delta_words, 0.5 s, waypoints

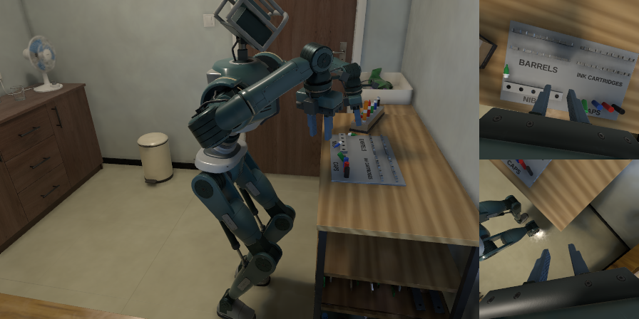R 200 375 870, 13 99 12, 70 -1 -71, 36. L 464 540 1360, 22 97 -5, -21 0 -98, 32. Base. Camera 1486, -2 45 89, 100 5 0

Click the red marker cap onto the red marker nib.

R right 0 L left 83 down 42 near 166 tipaway 0
